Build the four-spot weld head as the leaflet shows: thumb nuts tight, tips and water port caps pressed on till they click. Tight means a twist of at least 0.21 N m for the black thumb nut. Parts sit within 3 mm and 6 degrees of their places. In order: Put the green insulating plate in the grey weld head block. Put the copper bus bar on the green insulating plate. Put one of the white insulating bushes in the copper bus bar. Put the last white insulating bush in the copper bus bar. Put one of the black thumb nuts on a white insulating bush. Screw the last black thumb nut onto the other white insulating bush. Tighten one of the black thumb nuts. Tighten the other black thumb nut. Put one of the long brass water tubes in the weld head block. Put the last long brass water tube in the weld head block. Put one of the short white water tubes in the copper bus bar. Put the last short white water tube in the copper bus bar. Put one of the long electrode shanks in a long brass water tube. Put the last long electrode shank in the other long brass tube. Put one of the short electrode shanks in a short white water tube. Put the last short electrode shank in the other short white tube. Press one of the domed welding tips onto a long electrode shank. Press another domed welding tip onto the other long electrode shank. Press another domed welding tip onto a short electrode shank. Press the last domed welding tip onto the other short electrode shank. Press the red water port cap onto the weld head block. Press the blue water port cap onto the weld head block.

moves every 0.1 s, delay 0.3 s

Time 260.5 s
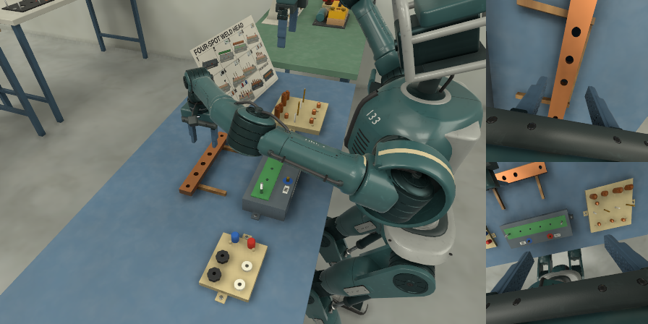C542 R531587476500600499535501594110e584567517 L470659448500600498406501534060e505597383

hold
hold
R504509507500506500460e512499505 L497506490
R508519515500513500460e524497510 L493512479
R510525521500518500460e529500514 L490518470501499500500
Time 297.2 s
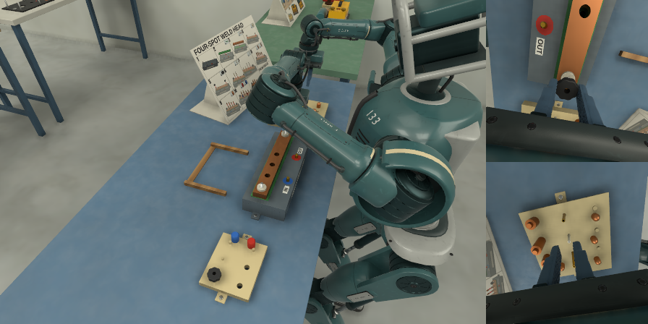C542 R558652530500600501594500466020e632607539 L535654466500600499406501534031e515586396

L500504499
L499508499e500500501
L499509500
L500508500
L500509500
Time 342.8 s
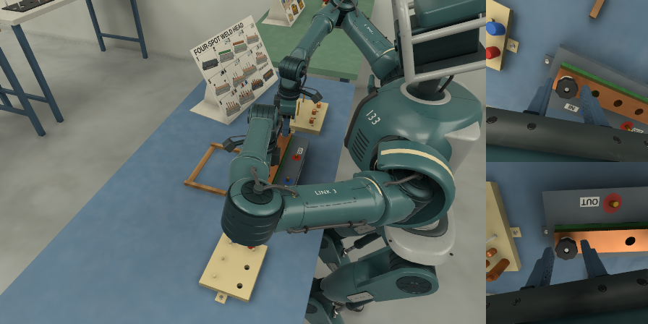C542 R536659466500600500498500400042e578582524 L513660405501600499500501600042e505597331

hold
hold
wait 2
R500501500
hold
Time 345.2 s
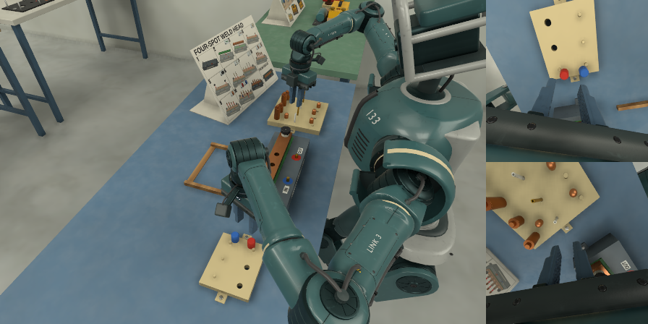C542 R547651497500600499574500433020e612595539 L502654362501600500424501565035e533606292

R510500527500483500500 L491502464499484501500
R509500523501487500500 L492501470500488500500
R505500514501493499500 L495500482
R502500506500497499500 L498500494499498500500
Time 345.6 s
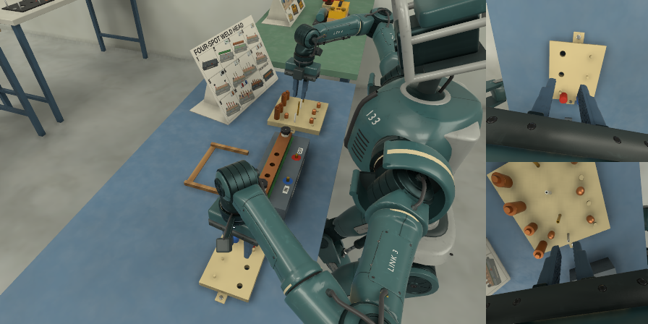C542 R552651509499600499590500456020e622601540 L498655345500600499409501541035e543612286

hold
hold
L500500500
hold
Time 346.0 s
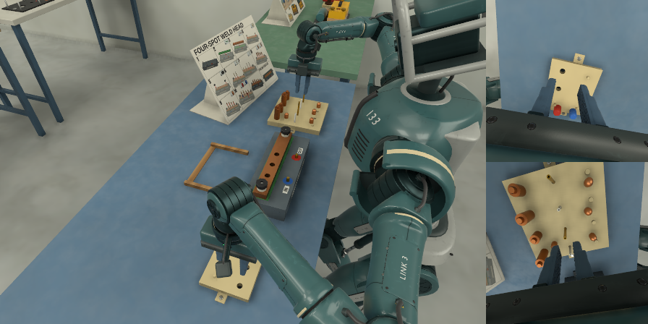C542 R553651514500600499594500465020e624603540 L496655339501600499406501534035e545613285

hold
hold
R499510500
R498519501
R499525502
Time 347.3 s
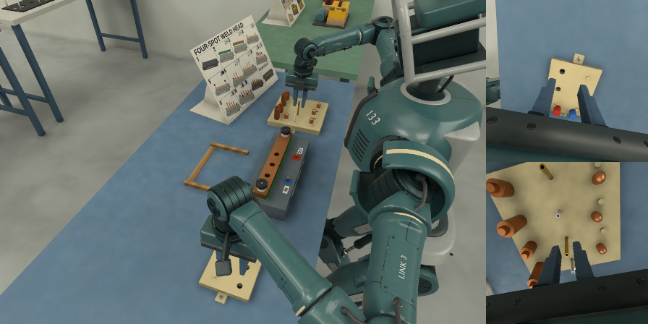C542 R553666514500600499594500465020e623606541 L496655339501600499406501534035e545613285

hold
hold
hold
R500498500
R500486500
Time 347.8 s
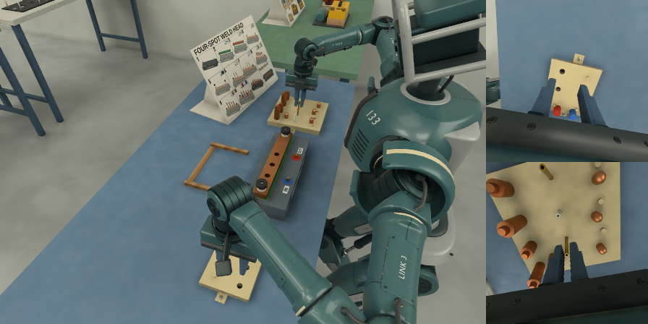C542 R553666514500600499594500465006e623606541 L496655339501600498406501534035e545613285

R500471500e502490499
R500456500
R499449498
R495452488500500500500
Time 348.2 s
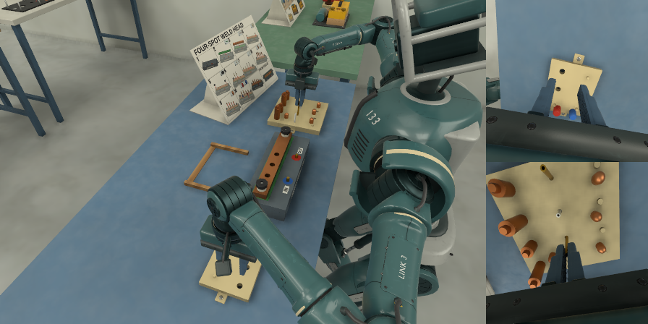C542 R553662514500600499594500465005e624604540 L496655339501600498406501534035e545613285

R490460475
R485476461
R482491452e463472492
R481500447e459472489
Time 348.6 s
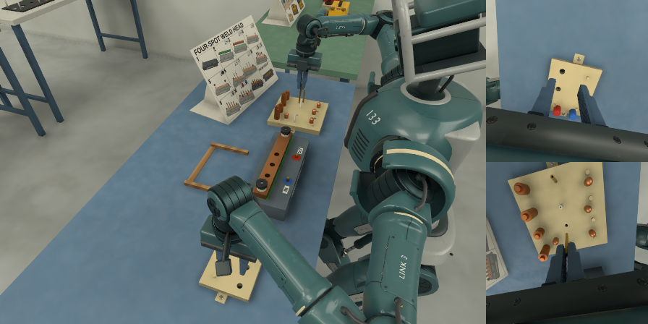C542 R552642511499600499594500465005e619597540 L496655339501600498406501534035e545613285

R480500447e457474485
R480501447e455477481
R480501447e455478477
R480500446
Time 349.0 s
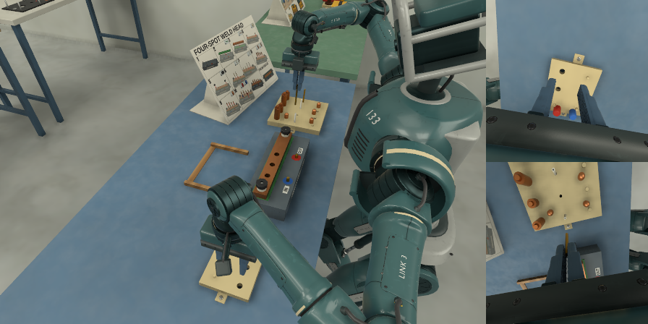C542 R544638491500600500594500465005e603586535 L496655339501600498406501534035e545612285

R480500446
R480501446
R480501447
R480501447e461488460
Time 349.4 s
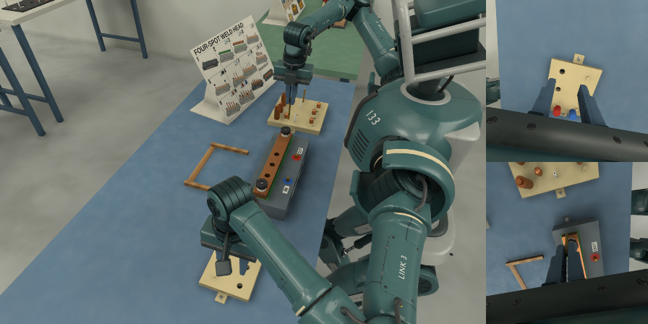C542 R535638466501600500594499465005e583577524 L496655339501600498406501534035e545613285

R480500447500500501500e465489457
R480500447e467493455
R480501447e470498455
R480501447e472500454
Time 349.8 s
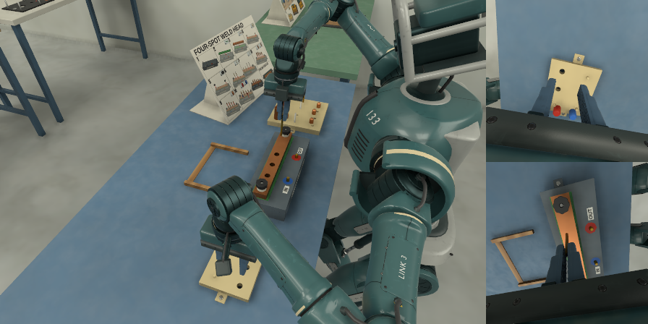C542 R528638447501600500594499465005e566572508 L496655339501600498406501534035e545612285

R481504451e476503455
R486513465
R492521481
R497516494
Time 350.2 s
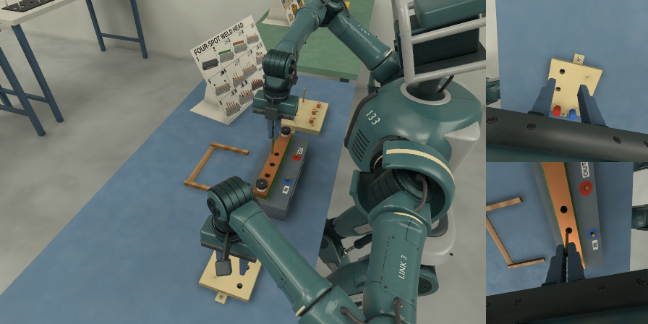C542 R520639425501600500594499465005e554572488 L496655339501600498406501534035e545612285

R499506499
hold
hold
R502504500
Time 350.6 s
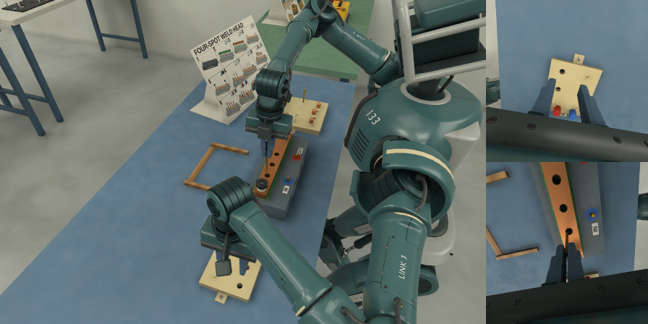C542 R517645418500600500594500465005e551575484 L496655339501600498406501534035e545612285

R504510499
R503517499499500500500
R501520500
R500518501
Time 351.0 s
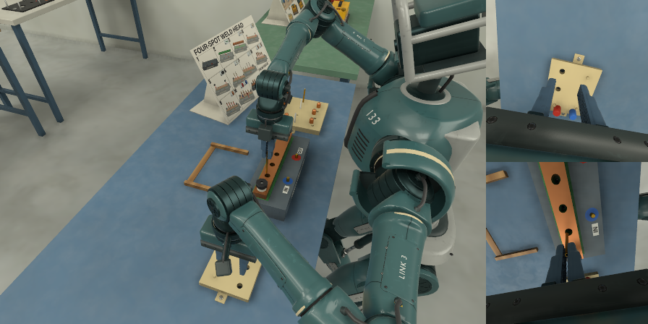C542 R518647418500600499593500464005e551575484 L496655339501600498406501534035e545613285

R500513500
R500507500
hold
R500500500
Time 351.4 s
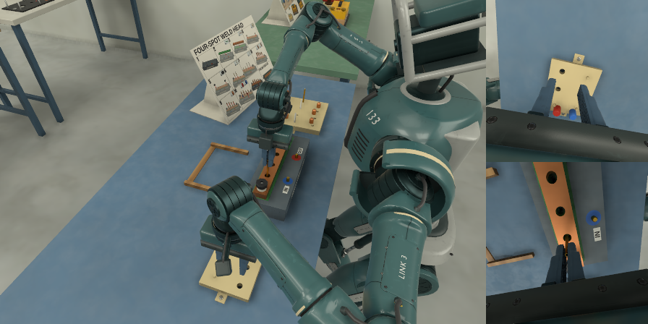C542 R518654418500600499593499465005e549579484 L496655339501600498406501534035e545613285

hold
R500500500
R500506500
R500510500500500500515
R500509500
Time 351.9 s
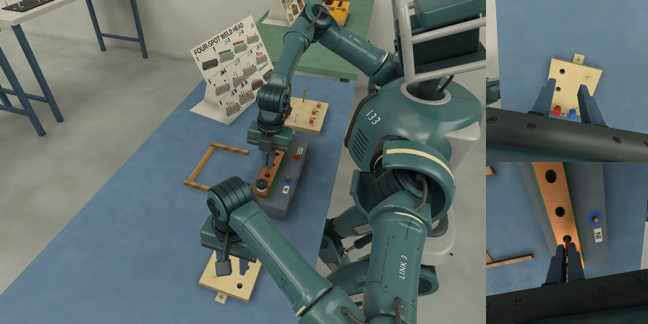C542 R518654418500600499593499465005e549579484 L496655339501600499406501534035e545613285

hold
hold
R501497500
R501485502
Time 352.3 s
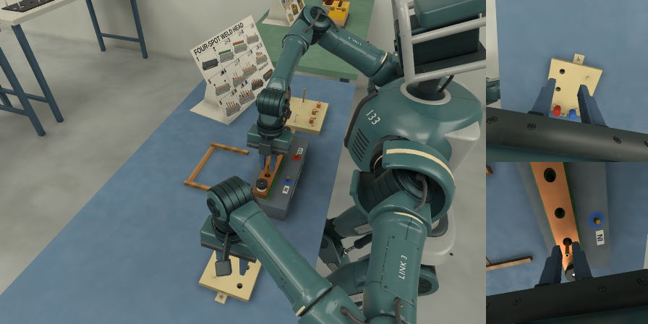C542 R518657418500600499593499465020e548580484 L496655339501600498406501534035e545613285

R502474507
R508475523e516485521
R515484540
R518494551
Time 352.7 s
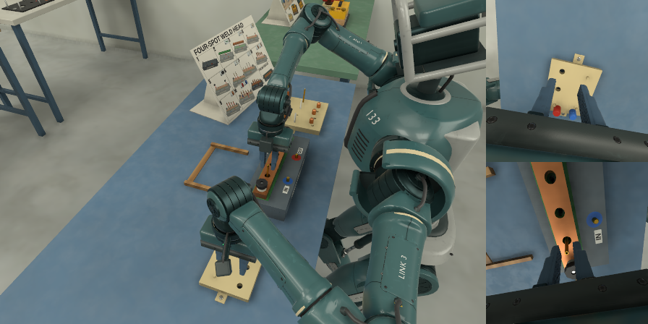C542 R519652419500600499593500464020e550578485 L496655339501600499406501534035e545612285

R519501553
R519505553
R519506553e533504543
R519506553e536505539
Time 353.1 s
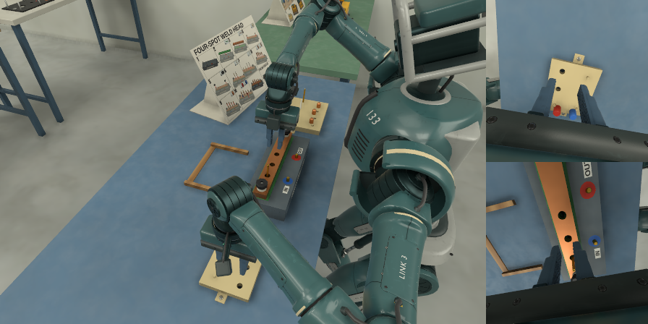C542 R526648437500600498594500465020e560575503 L496655339501600499406501534035e545613285

R519505553
R519505553
R519505553
R519505553
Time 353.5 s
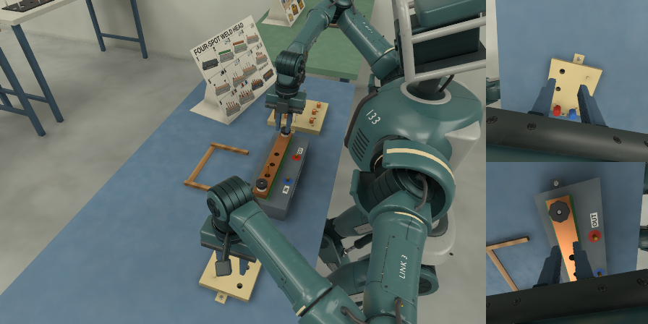C542 R535651462500600498594500465020e576578520 L496655339501600499406501534035e545612285

R519505553e548518525
R519505553e550519521
R519505553
R519505553
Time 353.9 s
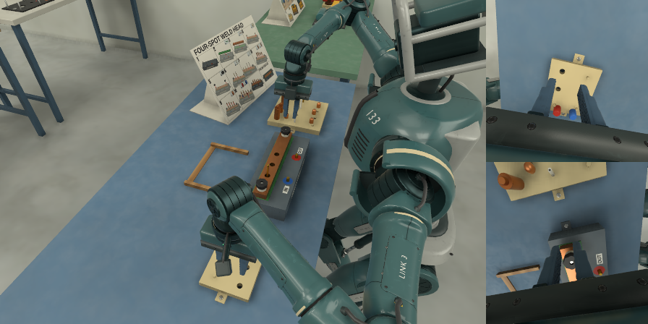C542 R541653482499600498594500465020e596586534 L496655339501600499406501534035e545612285

R519505554
R519505554
R519505554
R518505554
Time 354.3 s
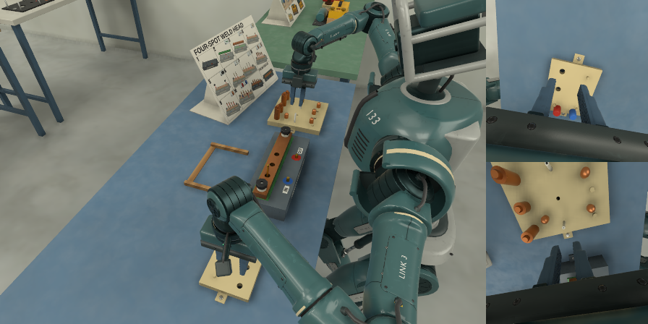C542 R551655506499600498594500465020e617597540 L496655339501600499406501534035e545612285

R518504553
R518504550
R516505545
R509511529
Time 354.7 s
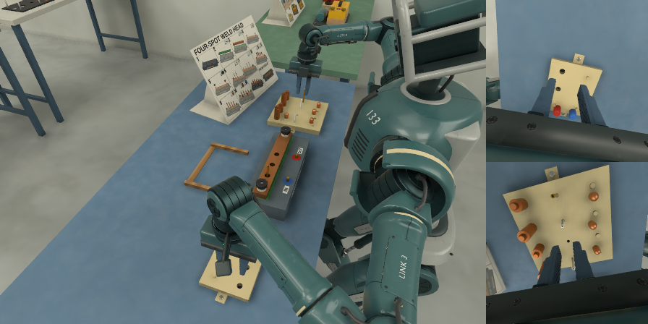C542 R557657525499600498594500465020e632608539 L496655339501600499406501534035e545612285

R503517511
R500519501
R499516500
R499510500
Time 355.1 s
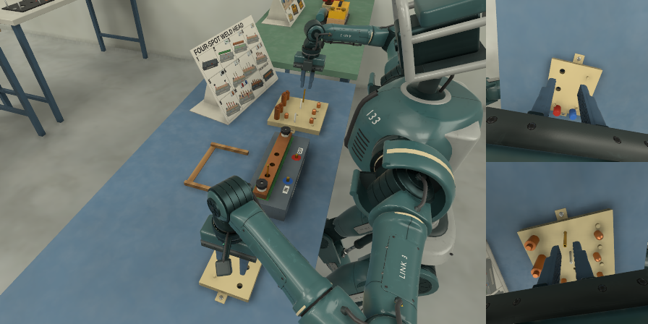C542 R562661538499600499594500465020e637613538 L496655339501600499406501534035e545612285

hold
hold
hold
hold
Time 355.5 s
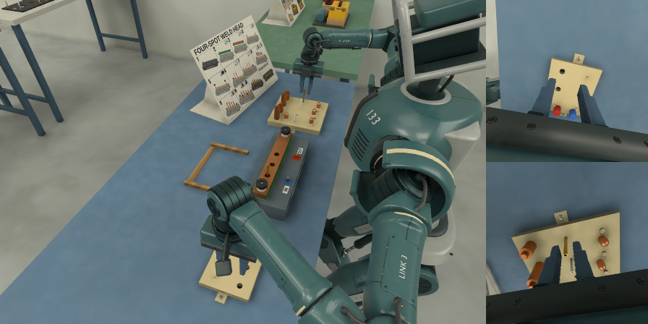C542 R562666538499600499594501465020e637613538 L496655339501600498406501534035e545612285

R499500501500500500480
hold
hold
hold
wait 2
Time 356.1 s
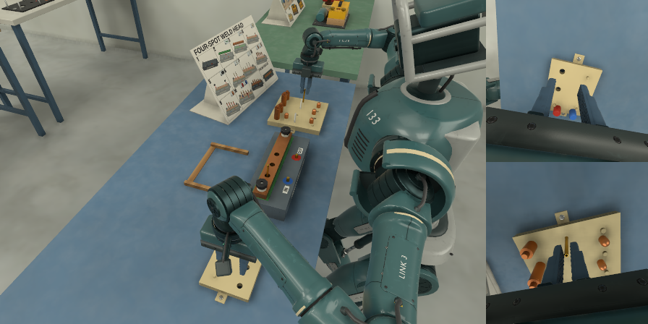C542 R561666538499600499594501465006e637613538 L496655339501600498406501534035e545612285

R500498500
R500486500
R500470500
R499456499
R498449497
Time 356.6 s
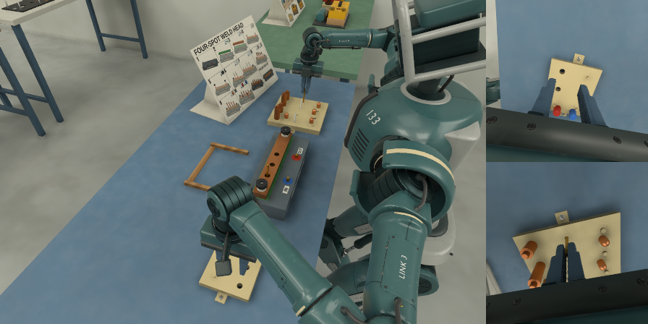C542 R561664538499600499594500465005e637613538 L496655339501600498406501534035e545612285

R495452486
R490462473
R485478459e479478502
R482492451e476476501
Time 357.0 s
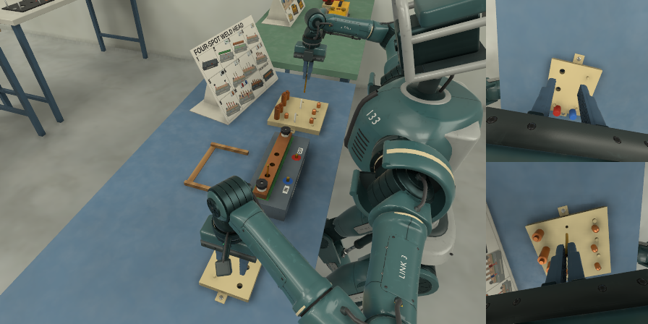C542 R561644536499600499594501465005e634609539 L496655339501600498406501534035e545612285

R482498447e474477500
R481500446e469476498
R481500446e465473495
R481500446e461475493
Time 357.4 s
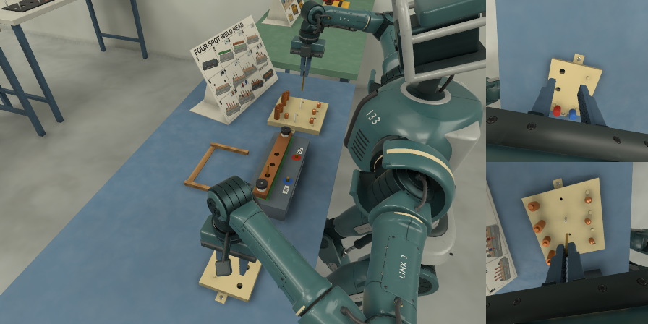C542 R554639517500600500594500465005e624599540 L496655339501600498406501534035e545612285

R481500446e458476490
R481500446e456475486
R480500446e455474481
R480500446
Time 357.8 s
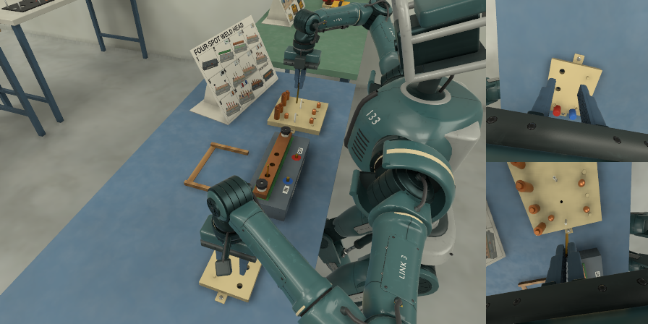C542 R545638492500600500594500465005e608589537 L496655339501600498406501534035e545612285

R480500446
R480499446
R480500445e456482465
R480500445
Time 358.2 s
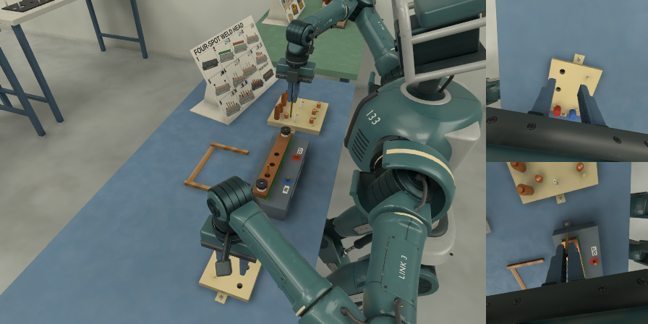C542 R538638472500600500594500465005e589579528 L496655339501600498406501534035e545613285

R480499446
R480500447
R481502446
R482505449e470497456
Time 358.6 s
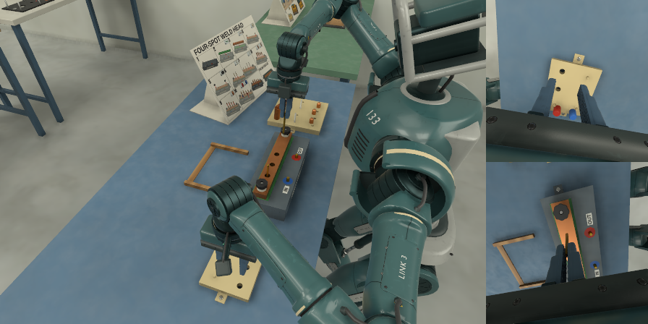C542 R530638450500600500593499465005e571572513 L496655339501600498406501534035e545612285

R487514465
R493521483
R497517495
hold
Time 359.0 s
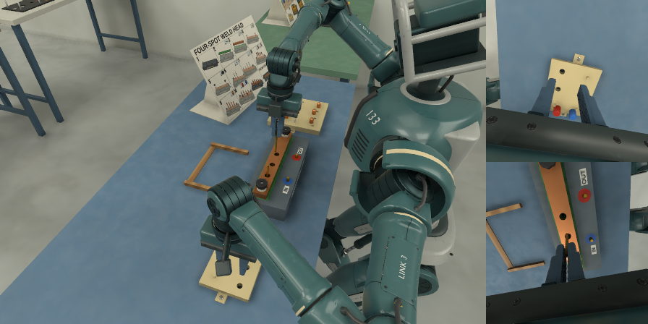C542 R524641430501600499594499465005e559572496 L496655339501600498406501534035e545613285

R500501500
hold
hold
R499504501
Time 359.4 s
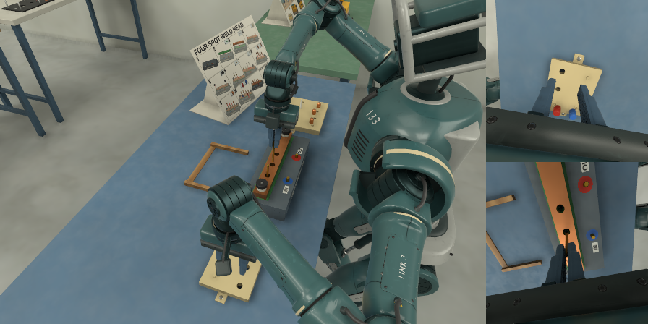C542 R523645429500600499594499465005e557573495 L496655339501600499406501534035e545613285

R499509501
R500517501
R500520500
R500518500
R500513500
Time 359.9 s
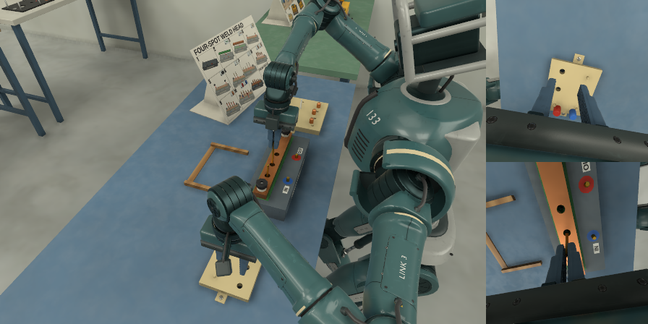C542 R523647429500600499593499464005e556575495 L496655339501600499406501534035e545613285

R500507500
hold
hold
hold
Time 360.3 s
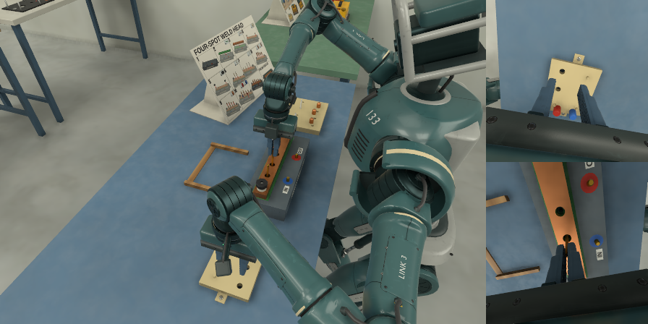C542 R523654429500600499594500465005e554578495 L496655339501600499406501534035e545613285

R500505500
R500510500500500500515
R500509500
hold
hold
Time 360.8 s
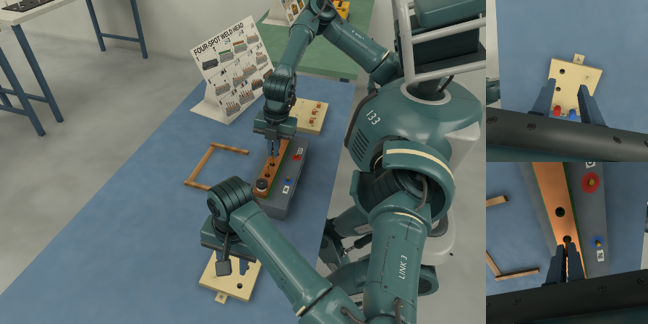C542 R523656429500600499593499464005e554578495 L496655339501600499406501534035e545613285

R500498500
R501486502
R503474508
R508476524e520487521
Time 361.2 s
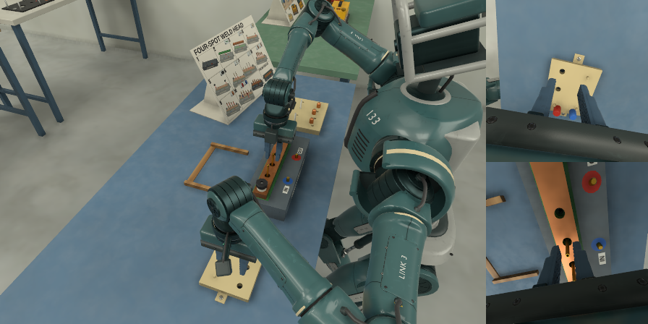C542 R523657429500600499593499464020e553579495 L496655339501600498406501534035e545613285

R514487540
R517499550
R518506553
R518509553
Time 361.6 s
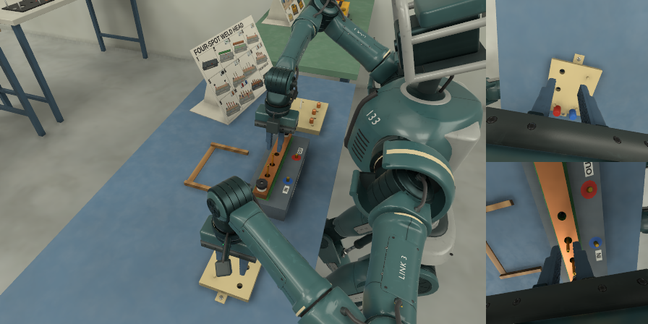C542 R525649436500600499594500465020e561575503 L496655339501600499406501534035e545613285

R518509553e538510537
R518509553
R518508553
R519508553
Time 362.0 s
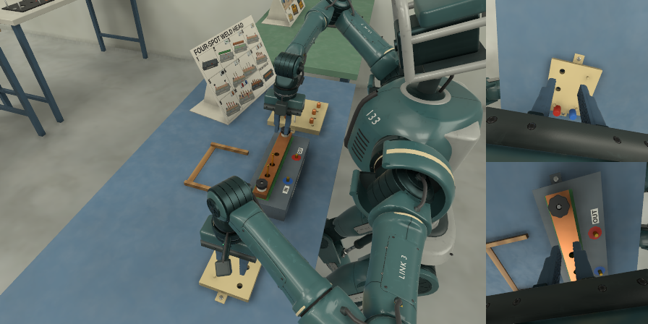C542 R533652460500600498594500465020e576579521 L496655339501600499406501534035e545613285

R519509553501500499500
R518509552e547520521
R517510552e546520516
R515515545
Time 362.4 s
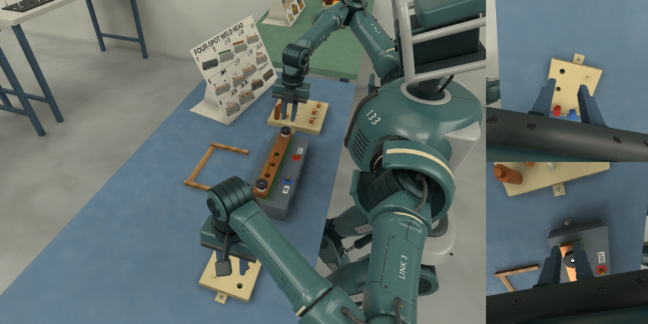C542 R541655483500600498594500465020e596587534 L496655339501600499406501534035e545612285

R512521535
R507522520e515521506
R502520508
R500517501
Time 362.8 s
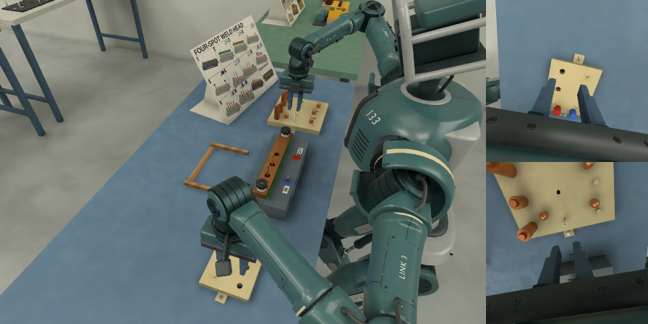C542 R547660500500600498594500465020e612596539 L496655339501600499406501534035e545613285

R500514499
R500509500
hold
hold
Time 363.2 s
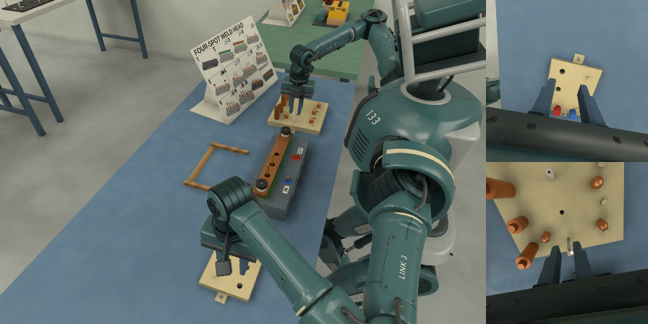C542 R548668503500600499594500465020e612601540 L496655339501600499406501534035e545613285

hold
R500499500500500500480
hold
hold
hold
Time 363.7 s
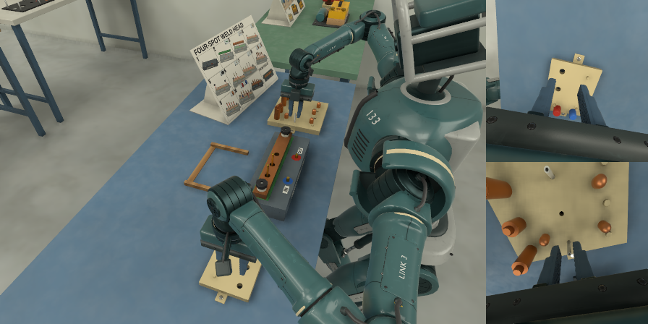C542 R548670503500600499594500465019e612601540 L496655339501600498406501534035e545613285

hold
R499500500
R499493500
R498479500
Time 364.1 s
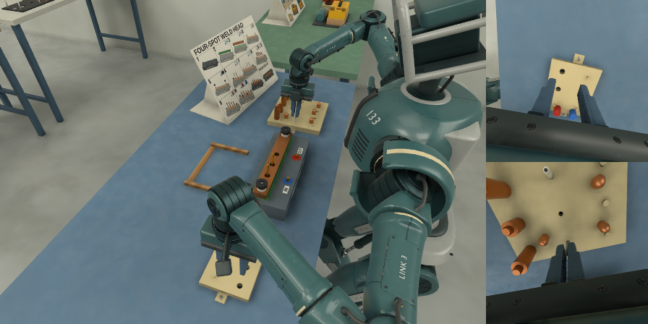C542 R548670503500600499594499465005e612601540 L496655339501600498406501534035e545613285

R498464500
R499453500
R498450494
R494455482e487476494
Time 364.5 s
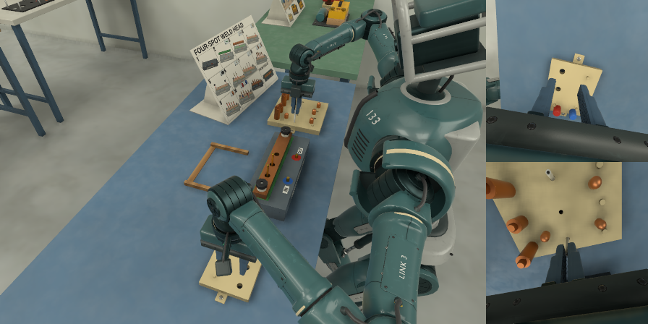C542 R548662503500600499594500465005e613599540 L496655339501600498406501534035e545613285

R489468468e474471490
R485484456e464472487
R483495450e458476484
R482499448e455478480
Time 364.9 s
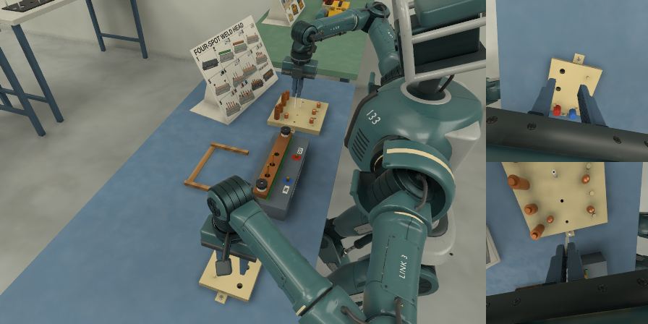C542 R546644496500600499594500465005e609590538 L496655339501600498406501534035e545612285

R482500447e455480476
R483500447e455482472
R482499447e457484469
R482499448e458486466
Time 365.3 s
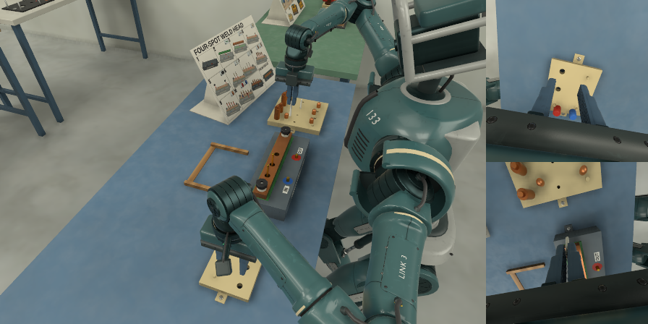C542 R538642475501600500594499465005e590581529 L496655339501600498406501534035e545613285

R482501448e460489463
R483503448
R486510458
R492519475
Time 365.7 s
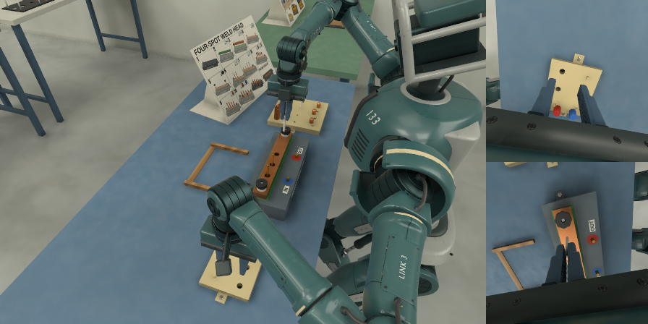C542 R531642453501600499594499465005e572574515 L496655339501600498406501534035e545612285

R496520491
R499511498
hold
R500500500
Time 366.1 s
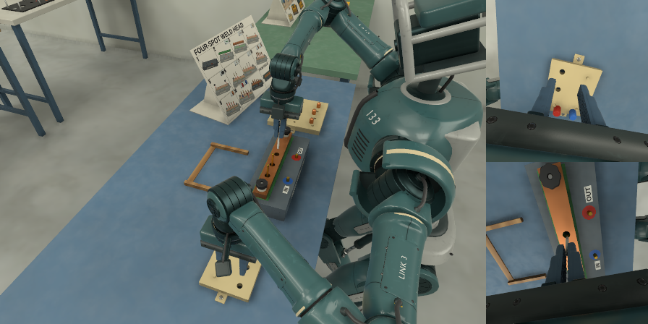C542 R527648441501600499594499465005e562576506 L496655339501600498406501534035e545612285

hold
R500503501
R499506502
R499512502
